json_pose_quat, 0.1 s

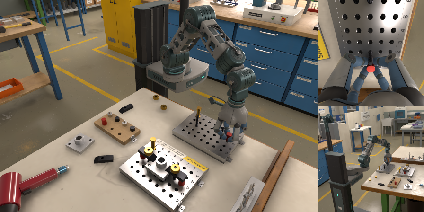R 562 -250 59, 3 1 -100, 63 77 3, 16, tips 0 -18 154, 17 0 155, 0 17 155, -18 0 155. Base. Camera 838 -917 703, -57 56 -60, 70 72 0
{"arm": {"position": [0.562, -0.250, 0.059], "rotation": [0.014, 0.336, 0.942, 0.009], "gripper": 0.016, "thumb": [0.000, -0.018, 0.154], "index": [0.017, 0.000, 0.155], "middle": [0.000, 0.017, 0.155], "ring": [-0.018, 0.000, 0.155]}, "base": [0.000, 0.000, 0.000]}

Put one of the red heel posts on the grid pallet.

{"arm": {"position": [0.562, -0.250, 0.054], "rotation": [0.013, 0.336, 0.942, 0.009], "gripper": 0.001, "thumb": [0.000, -0.003, 0.146], "index": [-0.010, -0.001, 0.137], "middle": [0.000, -0.005, 0.142], "ring": [0.010, -0.001, 0.136]}}
